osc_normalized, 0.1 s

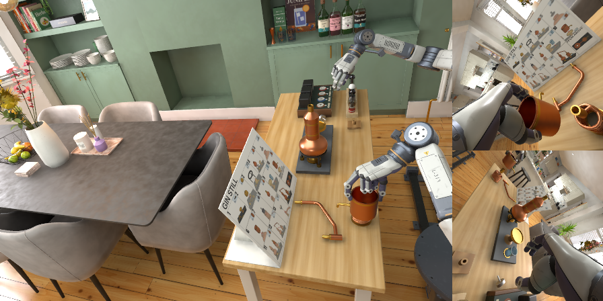R 555 -406 213, 34 -1 -94, 41 90 14, 54, tips 15 12 124, 24 81 125, 6 81 125, -10 40 66, -21 39 60. L 480 278 186, 15 31 -94, -96 -18 -21, 70, tips 15 -4 125, 24 -88 126, 7 -89 125, -10 -41 57, -22 -40 52. Base. Camera 542 976 899, 36 -74 -58, -93 -29 -21

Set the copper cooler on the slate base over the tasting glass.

[0.000, 0.000, 0.000, 0.000, 0.000, 0.000, -0.13, 0.000, 0.000, 0.000, 0.000, 0.000, 0.000, 0.000, 0.000, 0.000, 0.000, 0.000, 0.000, 0.000, 0.000, 0.000, 0.010, -0.133, 0.048, 0.001, 0.000, -0.066, -0.15, 0.000, 0.000, 0.000, 0.000, 0.000, 0.000, 0.000, 0.000, 0.000, 0.000, 0.000, 0.000, 0.000, 0.000, 0.000, 0.000, 0.000, 0.000]
